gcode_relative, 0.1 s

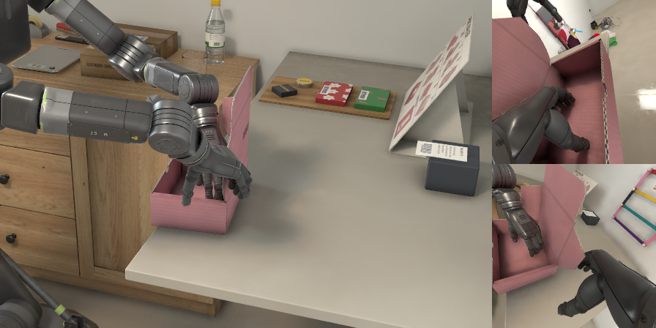R 611 -181 978, -15 19 -97, 68 74 4, 84, tips 15 -3 124, 21 96 125, 4 96 125, -12 96 122, -28 96 107. L 530 29 857, 1 -1 -100, -59 81 -1, 80, tips 15 1 125, 21 -95 125, 4 -92 125, -13 -94 122, -27 -92 108. Base. Camera 997 -1363 1680, -23 86 -46, 96 28 4

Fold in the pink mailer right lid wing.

T1 G91 G1 X-10.5 Y-1.3 Z-1.1 A0.5 B-0.2 C0.0 S84.5
T2 G91 G1 X0.5 Y0.0 Z-0.3 A0.0 B0.0 C0.0 S64.1
T2 M100 (thumb) 0.0 1.0 0.0
